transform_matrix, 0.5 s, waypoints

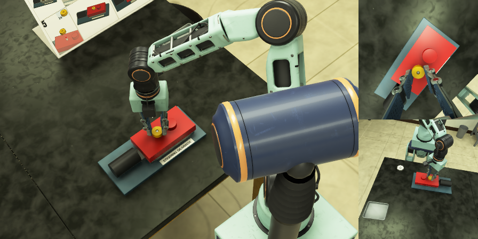R 445 100 95, 0 0 -100, -60 -80 0, 30. Base. Camera -291 432 1295, 49 -27 -83, -59 -80 -9
matrix: 0.800 -0.600 0.001 0.445 -0.600 -0.800 0.000 0.100 0.001 0.000 -1.000 0.095; gripper: 0.030
base: 0.000 0.000 0.000

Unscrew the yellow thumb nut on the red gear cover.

matrix: 0.906 0.423 0.001 0.445 0.423 -0.906 0.001 0.099 0.001 0.000 -1.000 0.094; gripper: 0.000
